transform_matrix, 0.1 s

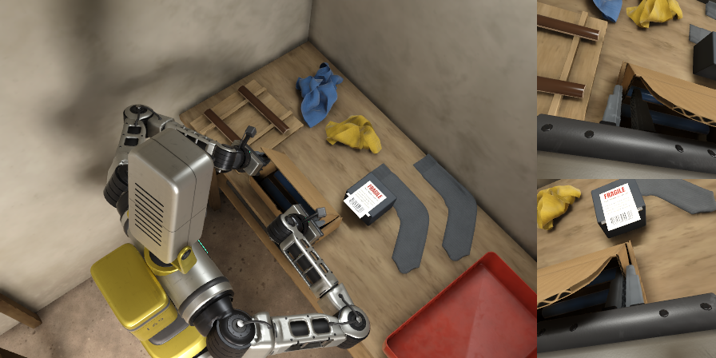R 458 -66 138, 69 -1 -72, -6 -100 -4, 2. L 455 198 145, 68 1 -73, 5 -100 4, 14. Base. Camera -23 -423 1493, 29 36 -88, 80 -60 1
right matrix: 0.721 -0.061 0.690 0.458 -0.071 -0.997 -0.014 -0.066 0.689 -0.038 -0.724 0.138; gripper: 0.002
left matrix: 0.733 0.053 0.678 0.455 0.063 -0.998 0.009 0.198 0.677 0.037 -0.735 0.145; gripper: 0.014
base: 0.000 0.000 0.000

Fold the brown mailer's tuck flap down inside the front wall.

right matrix: 0.725 -0.063 0.686 0.458 -0.071 -0.997 -0.015 -0.066 0.685 -0.038 -0.727 0.137; gripper: 0.000
left matrix: 0.802 0.021 0.598 0.432 0.032 -0.999 -0.007 0.211 0.597 0.025 -0.802 0.172
